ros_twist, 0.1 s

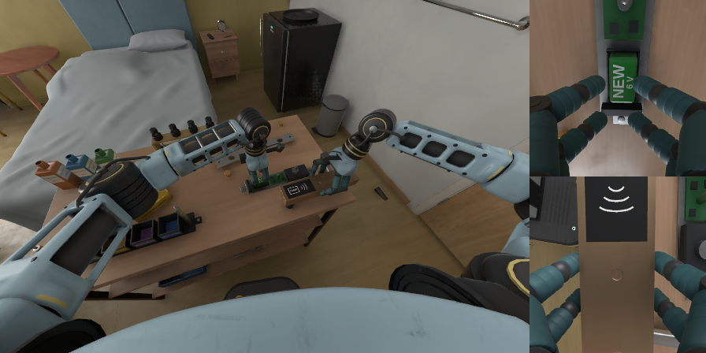R 398 -233 98, -7 37 -93, 98 18 0, 52, tips 18 -34 130, 19 33 131, -19 33 131, -19 -34 131. L 484 -36 62, 3 -1 -100, -98 -18 -3, 22, tips 19 20 131, 19 -18 130, -19 -17 131, -19 17 130. Base. Camera 125 -13 568, 57 -8 -82, -14 -99 0

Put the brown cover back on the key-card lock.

right_twist: {linear: {x: 0.106, y: 0.122, z: -0.005}, angular: {x: 0.00, y: 0.00, z: 0.00}}
right_gripper: {position: 0.037}
right_thumb: {thumb_x: 0.000, thumb_y: 0.000, thumb_z: 0.000}
right_index: {index_x: 0.000, index_y: 0.000, index_z: 0.000}
right_middle: {middle_x: 0.000, middle_y: 0.000, middle_z: 0.000}
right_ring: {ring_x: 0.000, ring_y: 0.000, ring_z: 0.000}
left_twist: {linear: {x: 0.046, y: 0.173, z: 0.114}, angular: {x: -0.16, y: -0.57, z: 0.00}}
left_gripper: {position: 0.041}
left_thumb: {thumb_x: 0.000, thumb_y: 0.000, thumb_z: 0.000}
left_index: {index_x: 0.000, index_y: 0.000, index_z: 0.000}
left_middle: {middle_x: 0.000, middle_y: 0.000, middle_z: 0.000}
left_ring: {ring_x: 0.000, ring_y: 0.000, ring_z: 0.000}
cmd_vel: {linear: {x: 0.000, y: 0.000}, angular: {z: 0.00}}
